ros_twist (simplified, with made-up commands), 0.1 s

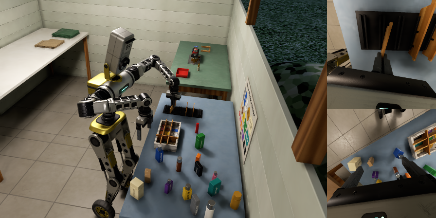R 390 -250 275, 0 0 -100, 0 100 0, 110. L 319 377 79, 0 0 -100, 100 5 0, 4. Base. Camera 924 -1293 1189, -32 78 -54, 91 41 5

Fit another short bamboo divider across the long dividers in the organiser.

right_twist: {linear: {x: 0.000, y: 0.000, z: 0.000}, angular: {x: 0.00, y: 0.00, z: 0.00}}
right_gripper: {position: 0.110}
left_twist: {linear: {x: 0.064, y: -0.240, z: 0.085}, angular: {x: 0.01, y: -0.01, z: -1.15}}
left_gripper: {position: 0.000}
cmd_vel: {linear: {x: 0.000, y: 0.000}, angular: {z: 0.00}}
